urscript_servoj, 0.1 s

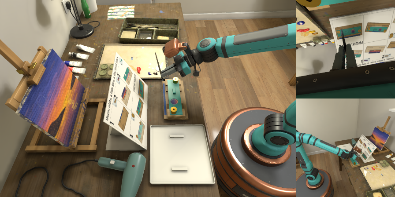R joints 35 -10 126 77 28 -93, 628 -275 123, 87 -6 -48, 6 100 -1, 6. Base. Camera 811 361 763, -10 -62 -78, -98 21 -4
servoj([0.6134, -0.1752, 2.2028, 1.3519, 0.4834, -1.6172])
rq_move(242)
set_base([0.000, 0.000, 0.0000])

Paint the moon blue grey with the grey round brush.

servoj([0.5411, -0.2566, 2.2709, 1.3087, 0.4862, -1.5675])
rq_move(255)
